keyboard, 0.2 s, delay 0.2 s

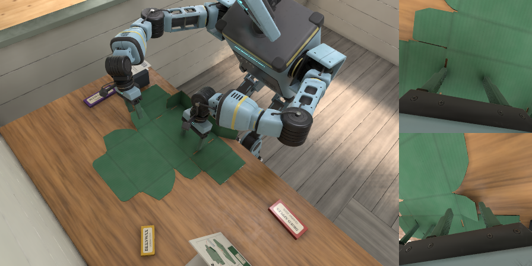R -195 885 738, 20 96 -20, -66 28 70, 60. L 31 923 641, -17 97 -16, -68 0 73, 83. Base. Camera 939, 6 81 59, 100 -7 0

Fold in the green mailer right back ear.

R> d7 r9 s13 i5 j4 x60
